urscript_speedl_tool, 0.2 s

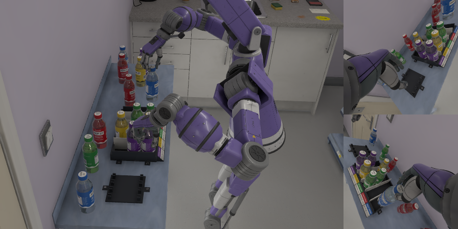R -66 794 1485, -2 100 0, -86 -1 -51, 24, tips 16 27 124, 24 67 125, 6 67 125, -11 42 56. L -66 838 1019, 0 100 0, 83 1 -56, 39, tips 15 -20 125, 24 -74 126, 6 -74 125, -10 -40 66. Base. Camera 1082, 1 58 82, 100 -3 0

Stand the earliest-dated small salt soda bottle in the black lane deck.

speedl(in_tool([0.015, -0.005, 0.258, -0.01, 0.03, -0.60]), a=5) # right
rq_move(229) # right
set_thumb([0.000, 0.000, 0.000]) # right
set_index([0.000, 0.000, 0.000]) # right
set_middle([0.000, 0.000, 0.000]) # right
set_ring([0.000, 0.000, 0.000]) # right
speedl(in_tool([0.000, 0.000, 0.000, 0.00, 0.00, 0.00]), a=5) # left
rq_move(150) # left
set_thumb([0.000, 0.000, 0.000]) # left
set_index([0.000, 0.000, 0.000]) # left
set_middle([0.000, 0.000, 0.000]) # left
set_ring([0.000, 0.000, 0.000]) # left
set_base([0.000, 0.000, 0.00])
